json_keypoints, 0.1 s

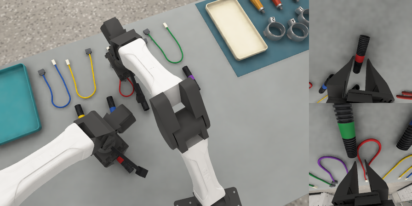R 522 -142 14, 29 12 -95, -34 94 2, 23. L 258 -59 13, 3 8 -100, -54 84 5, 38. Camera 154 -147 760, 32 -8 -94, -22 -98 1
{"right": {"points": [487.5, -156.7, 127.6, 529.4, -162.4, 13.2, 514.6, -121.5, 14.0]}, "left": {"points": [254.1, -68.3, 132.9, 242.0, -34.9, 14.7, 273.2, -83.5, 11.9]}}

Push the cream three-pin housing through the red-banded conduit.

{"right": {"points": [487.8, -157.2, 127.4, 527.6, -157.1, 13.3, 517.7, -129.8, 13.6]}, "left": {"points": [255.1, -69.7, 132.6, 246.7, -42.3, 13.8, 271.4, -80.7, 12.0]}}
